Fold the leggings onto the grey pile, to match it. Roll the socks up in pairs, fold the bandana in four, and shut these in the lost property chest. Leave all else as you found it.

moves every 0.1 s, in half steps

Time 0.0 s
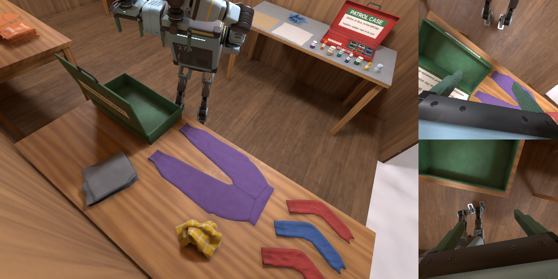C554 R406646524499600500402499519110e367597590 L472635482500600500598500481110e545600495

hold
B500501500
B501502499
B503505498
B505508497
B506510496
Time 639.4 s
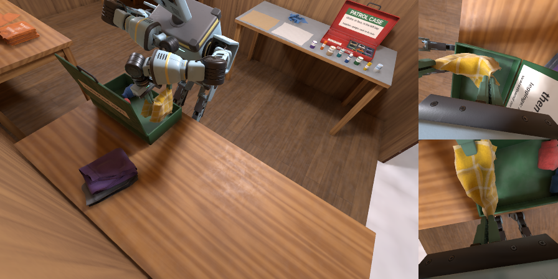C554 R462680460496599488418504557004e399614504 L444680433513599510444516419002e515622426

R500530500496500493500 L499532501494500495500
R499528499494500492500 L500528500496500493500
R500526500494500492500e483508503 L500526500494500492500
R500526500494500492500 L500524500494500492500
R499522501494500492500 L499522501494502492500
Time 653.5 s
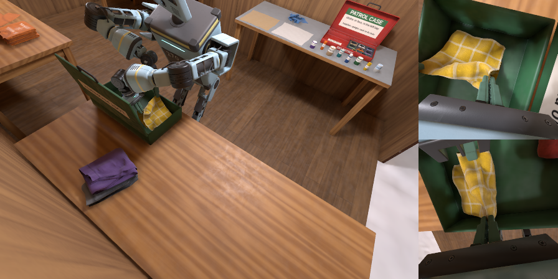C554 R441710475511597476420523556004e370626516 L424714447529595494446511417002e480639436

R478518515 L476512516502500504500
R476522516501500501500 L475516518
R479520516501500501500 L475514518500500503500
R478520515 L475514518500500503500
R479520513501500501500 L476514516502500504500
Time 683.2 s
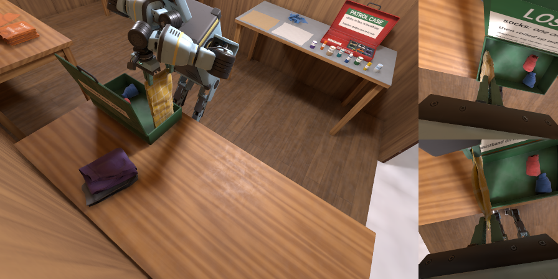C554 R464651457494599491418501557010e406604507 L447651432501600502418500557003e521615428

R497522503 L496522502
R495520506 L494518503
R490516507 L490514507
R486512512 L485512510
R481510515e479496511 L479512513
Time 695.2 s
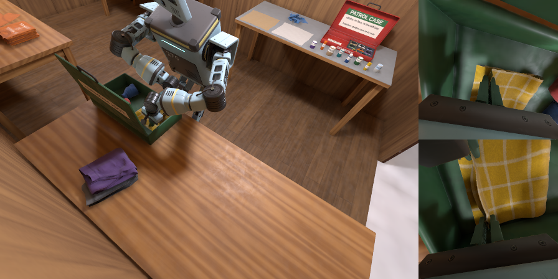C554 R456729462484599500419487557010e401645494 L439730437485598512420480556003e520653419

R499508501496500493500 L503506497493502490500
R499508501496502493500 L503506497493502488500
R501506499496502493510 L504504496491500486510
R506504497496500493500 L504502496493500490506
R507500496497500494505e496498502 L505500494496500493505
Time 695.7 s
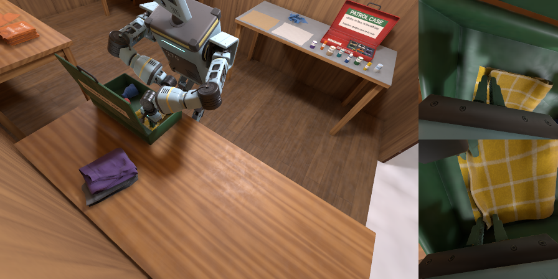C554 R456731462491599496418495558022e398646495 L439731436495600506419492558007e514651420

R510500493497500494500e500498500 L507500496496500493500
R512500490496500493500 L508500494496500493500
R512500490496500493500 L510500493494500492500
R512500490494500492500 L512500490494500492500
R514500491494500492500 L515500490494500492500
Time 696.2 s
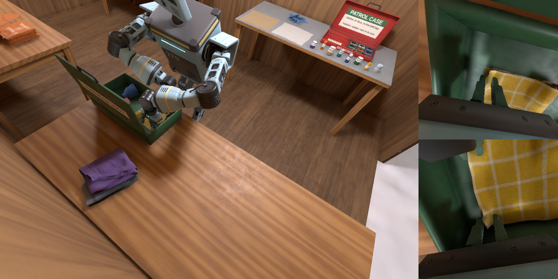C554 R459731459497600492418503558022e397647495 L442731434502600501418501558014e512650421

R514498491494500492497 L515498490493500490500
R514496491494500492509 L515498490493500490500
R512496493493500490500 L514498491493500490500
R511498494493500490500 L512498493493500490500
R507496496494500492500 L508498494494500492500
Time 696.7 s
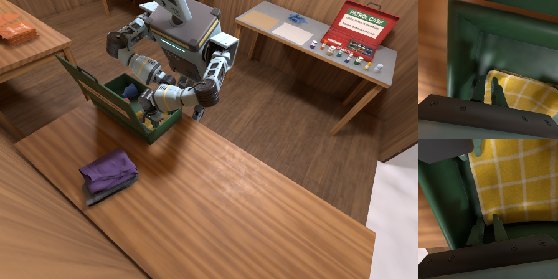C554 R463730457505599486419513557021e395648496 L446730432511599495419512557014e511648421

R503492497 L504494496497500494500
R500488500 L501486499
R500480500 L500478500
R500474500e497478503 L499474501500500500503
R499468501501500501500 L500468503501500501500
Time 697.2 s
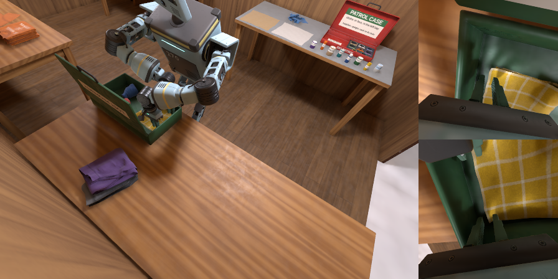C554 R463725457506599485419514557021e394646496 L446725432512599494419513557017e510645421

R497462503502500504503 L500462503503500503500
R496456504502500504500 L503456503502500504500
R496452504502500504500 L504450504502500504503
R495452506503500506500 L503450506504500504500
R493452507502498507500 L504452504504500504500e518472501
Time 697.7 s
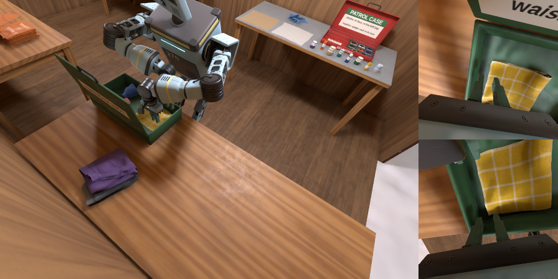C554 R462713459502599487419509557024e394638497 L447713433508600497419509558020e515640421

R489454509502490507500 L506456503503504503500
R486456512502482504504 L507456501502506504504
R484458515503478506500 L510460501503508503500
R481458518503478506500e485468516 L513460498503508503500e510492498
R477458522503478506500e492478512 L517460497503508503500e527482501
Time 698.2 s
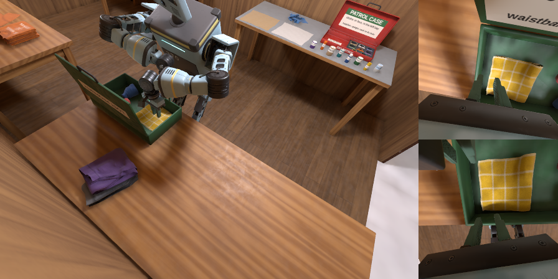C554 R457701462499599488410504543028e391630500 L450702433505600498422505563024e521635421

R471458525503478506504e474472522 L518460495502508504503
R467458529503478506500 L520460494502508504500
R464458532503480506500 L522462494503508503500
R460460534503480506500 L525464491503506503500
R457460534503478506503 L524464489502506504503
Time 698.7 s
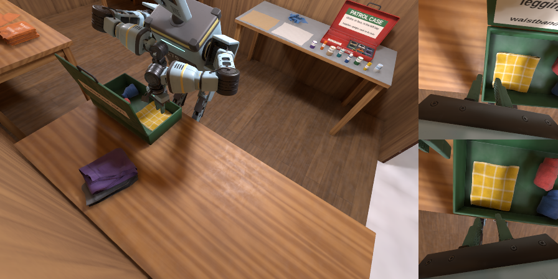C554 R448690471496599490403499524035e382624507 L456691431501600500427501568030e530630422

R456460538503478506500 L527466489503508503500
R459464535503480506500 L527470489501508501500
R474480522 L517482494
hold
R500500500 L500500500500500500500
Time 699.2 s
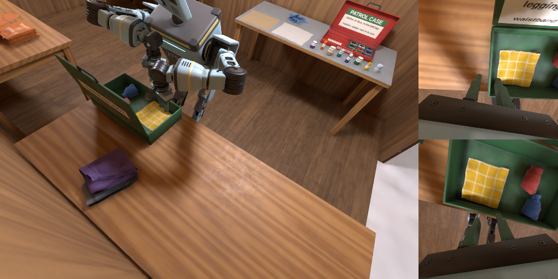C554 R441684477494599491401496513035e375621514 L460686430500600500430500571030e537629422

L499500499
hold
L500500500
R496486499500494503500 L507498498
R487466496499486504500e499480513 L521496495500502500500
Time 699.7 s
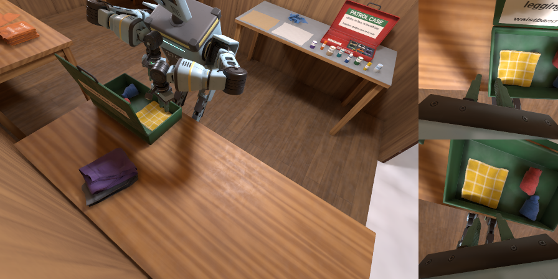C554 R440682476493599491401494510035e375620514 L461686429500600500430500571030e537629422

R483452495497482506500e496474519 L530492495500504500500
R480448492497480506500e496476519 L531490493500504500500
R478448491497480506500 L528490493500504500500
R477452489497480506500 L528494493500504500500
R477454489497480506500 L528494493500504500500
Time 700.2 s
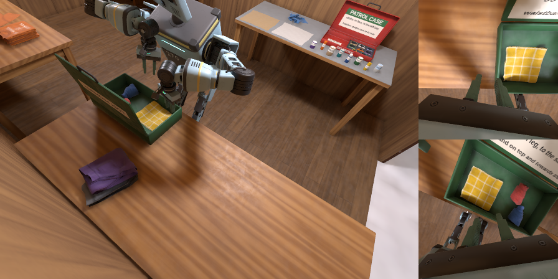C554 R435668474490599487401489492035e374614519 L469684428500600500433500574030e545630423

R477454489499480507500 L528492493500504500500
R477452487499480507500 L527492495
R475454485497480506497 L525494496500504500500
R474456484497480506500 L524494495
R474458484496480507500 L524494495500504500500
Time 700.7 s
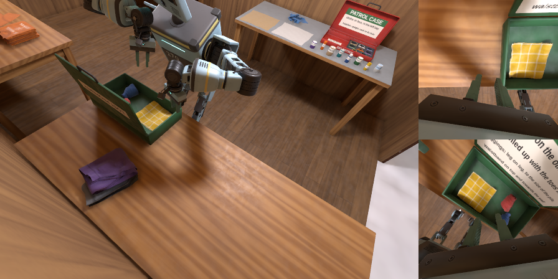C554 R428656471488598484405484474032e372612523 L476682426499600500435500576030e552631425

R475458482496482507500e500486511 L523494496500504500500
R475458482497482506500e499486513 L520496497501504499500
R473458483499480507500e500486511 L520496497
R470460480497480509500 L520498497499502499500
R468458478496480510500 L520498497500504500500
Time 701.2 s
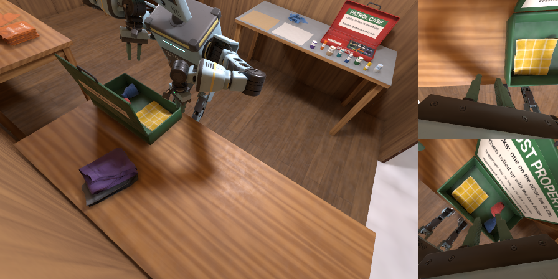C554 R421645466485596479413477457032e372608526 L481681425500600500437500578030e558632426

R467456477498482511500 L517498497
R467454474498482511500 L517496497500502500500
R465454473496480510500 L517496497
R464456472496480510500 L517496497500502500500
R462460470498482511500 L517498497500504500500
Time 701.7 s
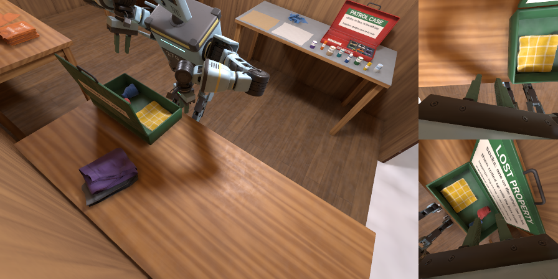C554 R411633459480594473424468443032e373606527 L486680424500600500439500579030e562633428

R465466467498482511500 L517498497
R465470467497482509500 L517498497500502500500
R465476467497480509500e504494501 L515496498500502500500
R468484467496480510500 L514496497e510496507
R469492466496484510500 L514498497500502500500
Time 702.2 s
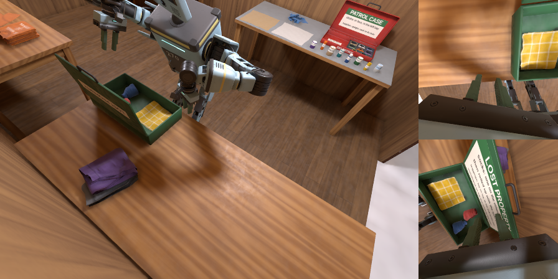C554 R402626450477592467439460432032e374605527 L490679424500600500441500581030e566634430

R472498466499490507500 L514498500500504500500
R472502466500494503500 L514500500
R472500466500496503500 L513498498500502500500
R471502467499496504500 L511498497500502500500
R473504467499496504500 L510498498
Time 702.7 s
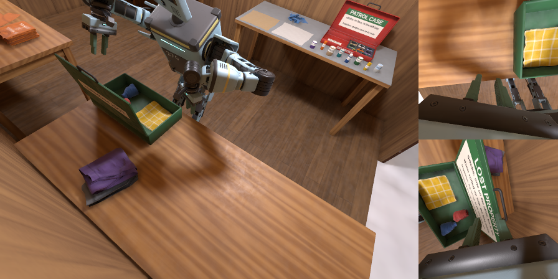C554 R395626441475591466444458429032e376607523 L494679423500600500443500582030e569634431

R472508466499496501500 L510498498500502500500
R473510464499494501500 L510498498500504500500
R472512463499494504500 L510500498
R473514464499494504500 L508500500500502500500
R481512474 L506500500
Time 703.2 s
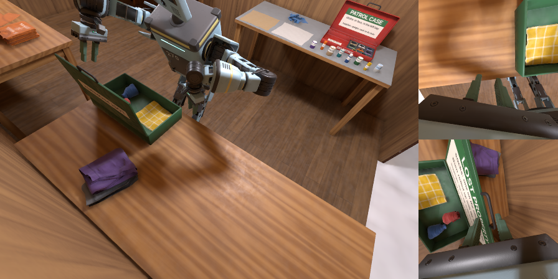C554 R387630432475590464448456426032e378610518 L496679423500600500445500584030e572635432

R493506488
hold
hold
hold
R497502500500500500497
R491516495
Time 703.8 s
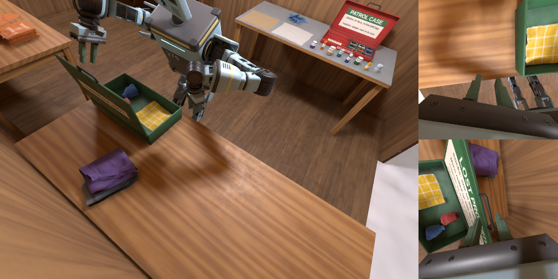C554 R387630431475590464449456426032e378611518 L496679423500600500445500584030e572635432

R487530491e493510499
R485536489e492510500
R485532489
R487530491
R488526492
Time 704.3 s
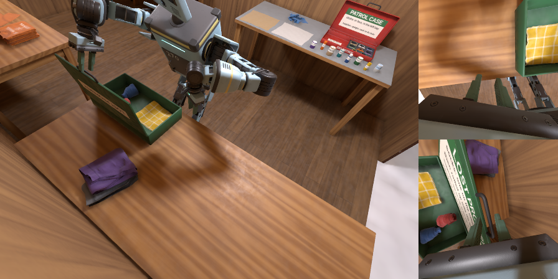C554 R383638428475590464449456426029e376615517 L496679423500600500445500584030e572636432

R490522493500500500497
R491518495
R496512496
R497506497
hold
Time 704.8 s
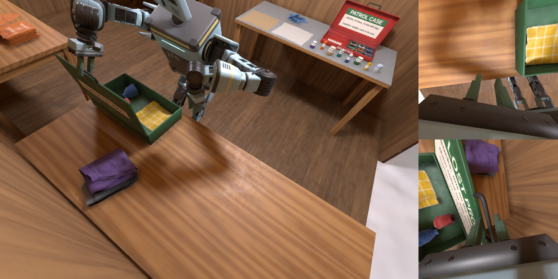C554 R381643427475590464449456426026e375617517 L496679423500600500445500584030e572636432

hold
R500500500500502500487
hold
hold
hold
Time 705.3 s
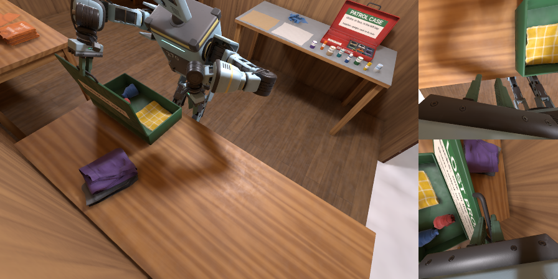C554 R381643427474590464448456427013e375617517 L496679423500600500445500584030e572636432

R500500500500498500487
hold
hold
hold
hold
hold
R500500500501498501500
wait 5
R506500508
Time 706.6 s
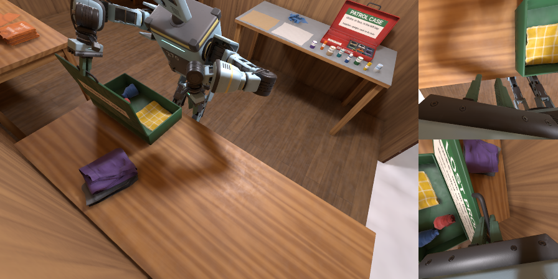C554 R381643427475590464448456427009e375617517 L496679423500600500445500584030e572636432

R510498515503496500500
R518498525506496500500
R521498530507498498500
R525498537507498498500
R530500541508498497500
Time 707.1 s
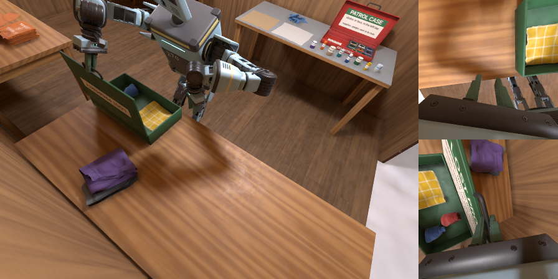C554 R386642433477591466447459426009e372616519 L496679423500600500445500584030e572636432

R531502546508498497500e489490517
R533504547508496497500e488492519
R533506547508496497500e489492517
R533508547508498497500
R531510548508498497500
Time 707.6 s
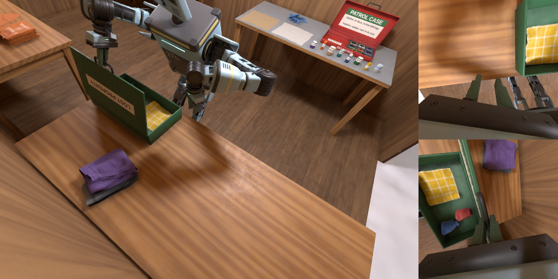C554 R395642445480594471446465424009e369614524 L496679423500600500445500584030e572636432

R530512547508498497500 L500500500
R530512547508498497500
R530514547510498495500
R528516546508498497500
R528518546508498497500
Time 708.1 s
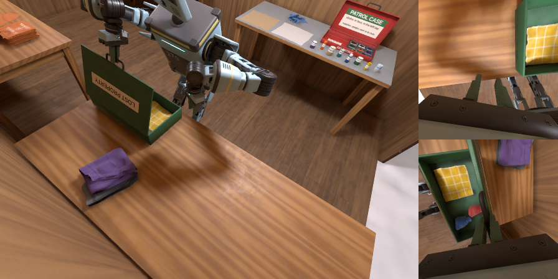C554 R403645456484596477444471422009e366615527 L496679423500600500445500584030e572636432

R528520546508496497500e492500512
R527522544508496497500
R526524543508498497500
R524524539508498497500
R520522535507498496500
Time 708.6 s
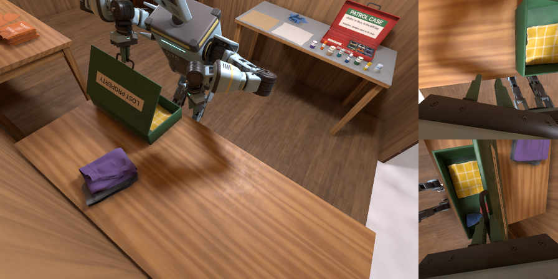C554 R411651469488598483444479420009e364616530 L496679423500600500445500584030e572636432

R517518529506498497500
R508512518
hold
hold
hold
R503506508503498500500
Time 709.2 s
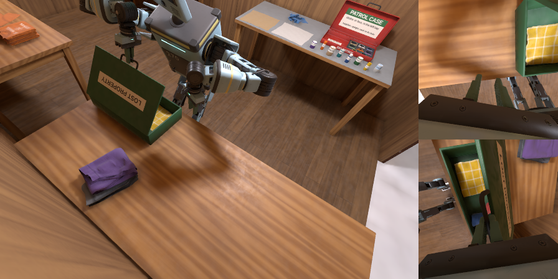C554 R414654473489598485444481420009e363617530 L496679423500600500445500584030e572636432

R511514518507498498500
R516522526507498498500
R519528532506498497500e496506502
R522534535506498497500e494506503
R522536535e497506500
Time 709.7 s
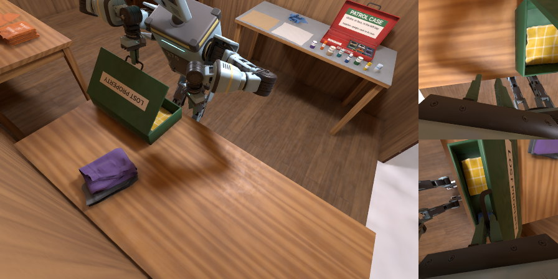C554 R419661479492599489443486419009e362619530 L496679423500600500445500584030e572636432

R521538533504498498500
R521540533
R519542532504498498500
R519542529
R518544528504498498500
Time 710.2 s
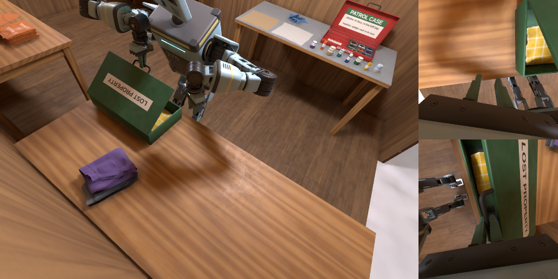C554 R425671488493599491443489419009e361622529 L496679423500600500445500584030e572636432

R518544528
R516546526503498497500
R515548525
R515548522504498498500e502514489
R513548521e501516487
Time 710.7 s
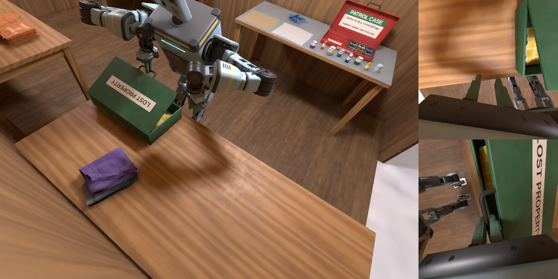C554 R430684494495600493443491418009e361627526 L496679423500600500445500584030e572636432

R512550519503498500500
R512552519504498498500
R510548515
R509546514
R507544512501498499500
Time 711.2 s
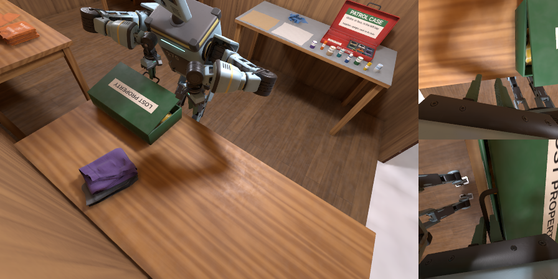C554 R433698499496600495443493418009e361635522 L496679423500600500445500584030e572635432

R506542511504498498500
R506536508
R504532507
R503526506501498499500
R503518506
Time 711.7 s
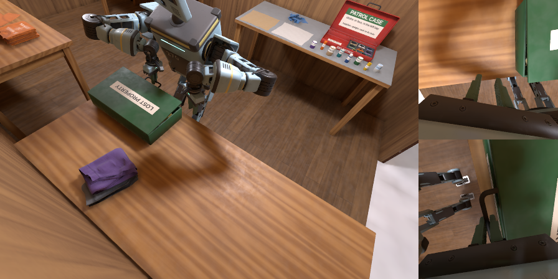C554 R434707500497600496443495418009e362641520 L496679423500600500445500584030e572635432

R503510503
hold
hold
hold
R503500503
R504504501
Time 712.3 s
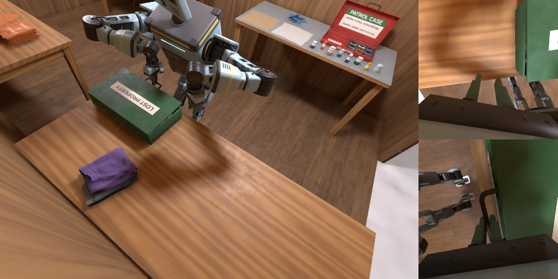C554 R434709500497600496443495418009e362642520 L496679423500600500445500584030e572635432

R506508503501500499500
R506510503e504500496
R506510503
R506510503
R506510503
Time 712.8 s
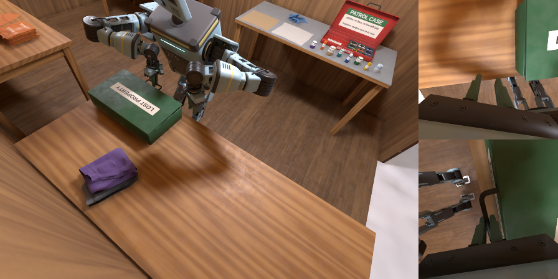C554 R434712501497600496443495418009e362643520 L496679423500600500445500584030e572636432

R506510503
R506510503
R507508501
R507508501503500497500
R506508503
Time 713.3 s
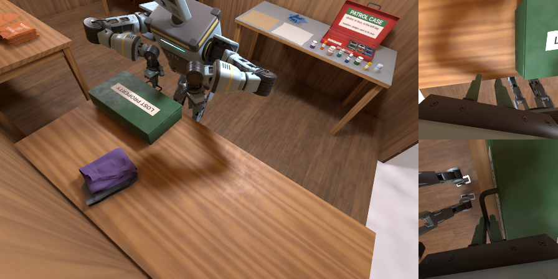C554 R434715501497600497443496418009e362645519 L496679423500600500445500584030e572636432

R506508503
R506508503
R506506503
R507506501
R507506501
R501500501500500500500
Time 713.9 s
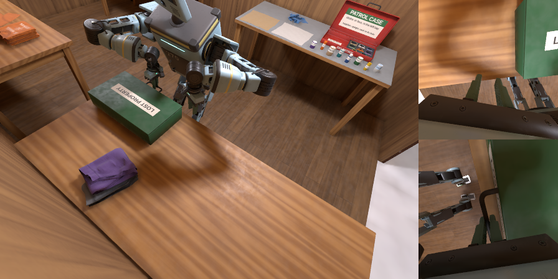C554 R434716501497600497443496418009e362647519 L496679423500600500445500584030e572636432

R504500501
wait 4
R501500501500500500500
hold
hold
hold
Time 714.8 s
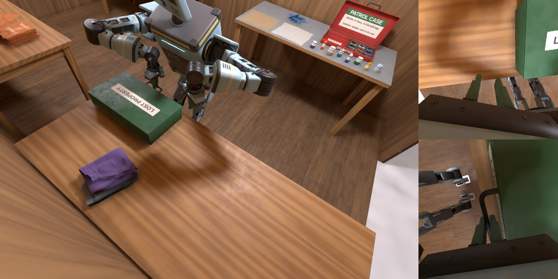C554 R434716501497600497443496418009e362647519 L496679423500600500445500584030e572636432

R504500501501500499508
R507500501503500497510 L501500501
R507500501501498496505
L503500503
R500498497500500500506
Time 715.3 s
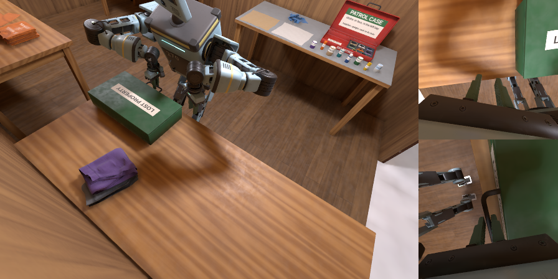C554 R435716501499600498443497418015e362647519 L496679423500600500445500584030e572636432

L500500503
R500492497 L502500504500502500500
R500482500
R500470500 L503498503
R500464500 L503498503500500500505
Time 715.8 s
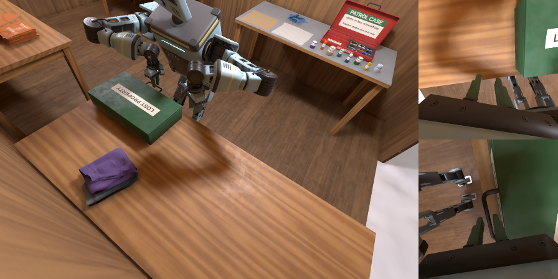C554 R435711501498600498443497418021e362645519 L497678424500600500446500584031e572636433

R500460500 L503500503
R499460501500500500509 L503500503500502500505
R496460502500502500500 L502498504500504500500
R494464503500506500515 L503496506500504500505
R489466506500506500500 L503496506
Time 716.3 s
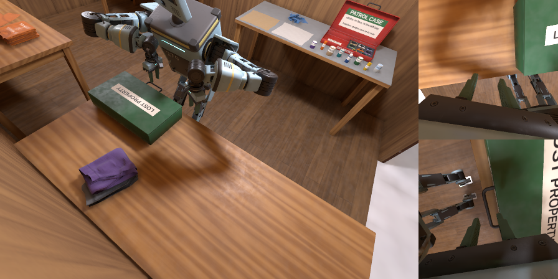C554 R434701502499600498441497419037e361638522 L498678425500600500448500585045e573636433

R486466509500506500507 L503496506500502500505
R481464512500506500500 L503494506500504500500
R479464513500506500508 L503494506500504500505
R478466515500504500500 L502492507500504500500
R475466515500504500507e484478537 L502492507500504500505
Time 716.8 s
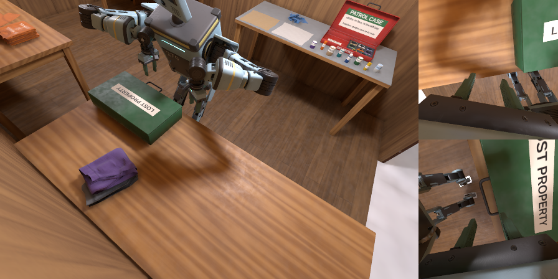C554 R429691505499600497437497422058e357633529 L498676427500600500451500587060e574636434

R474466516500506500500e482474543 L503492508
R474466516500506500505e483480542 L503490508501502499505
R475466515500508500500 L503488508500502500500
R475468515500510500505 L503490508500504500505
R474470516500512500500 L503490508
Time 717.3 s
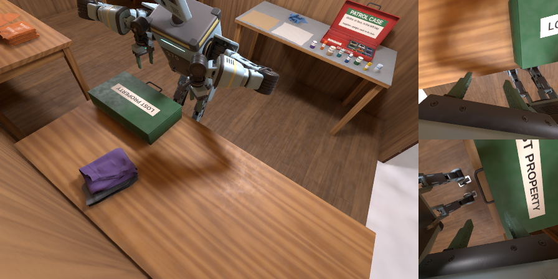C554 R422682509499600497432497427069e352628540 L499674429500600500453500588070e574635434

R471468517500512500505 L503488508500504500505
R469468518500510500500 L505486510
R467470518500510500505 L506486511500502500505
R467470518501512501500 L505486510500502500500
R465470520501512501506 L503486511500504500505
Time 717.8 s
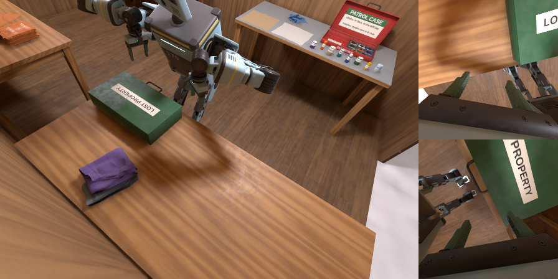C554 R413674514499600498424497435085e348626553 L500670432500600500455500589085e575634435

R462470520500510500500 L503486511
R461470521500510500505 L503484511500504500505
R461472521500510500500 L505484513
R464474518500510500500 L505486513501502499500
R478482512 L503492506500502500500
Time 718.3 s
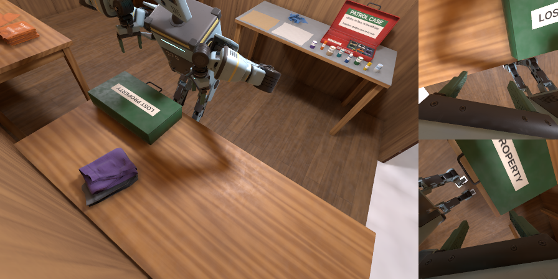C554 R403666520499600497418498442090e345627567 L501666435500600500458500591090e575633435

R492494506
hold
L500500500
R500500500500502500500
hold
hold
